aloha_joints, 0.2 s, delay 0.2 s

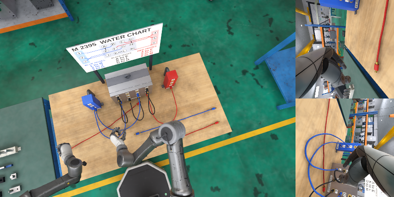R joints 101 34 -118 130 20 -84 72, 584 -23 172, 59 -48 -64, 63 78 0, 14, tips 15 29 134, 17 72 136, 7 47 80, -11 43 71. L joints 84 73 -119 132 17 -90 74, 576 400 144, 11 76 -64, -99 14 0, 13, tips 15 -30 134, 16 -72 135, 7 -47 80, -11 -43 71. Torso joints 731. Base. Camera 459 -161 1350, 23 -8 -97, -30 -95 1
[1.464, 1.275, -2.071, 2.299, 0.295, -1.563, 1.284, 0.13, 0.015, -0.030, 0.134, 0.016, -0.072, 0.135, 0.007, -0.047, 0.080, -0.011, -0.043, 0.071, 1.768, 0.591, -2.062, 2.265, 0.354, -1.465, 1.262, 0.13, 0.015, 0.029, 0.134, 0.017, 0.072, 0.136, 0.007, 0.047, 0.080, -0.011, 0.043, 0.071, 0.731, 0.000, 0.000, 0.000]

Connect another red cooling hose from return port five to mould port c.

[1.361, 1.098, -2.021, 2.137, 0.473, -1.706, 1.471, 0.13, 0.015, -0.030, 0.134, 0.016, -0.072, 0.135, 0.007, -0.047, 0.079, -0.011, -0.044, 0.071, 1.708, 0.502, -2.071, 2.195, 0.397, -1.554, 1.342, 0.14, 0.016, 0.029, 0.134, 0.017, 0.072, 0.136, 0.007, 0.047, 0.081, -0.011, 0.043, 0.071, 0.730, 0.000, 0.000, 0.000]
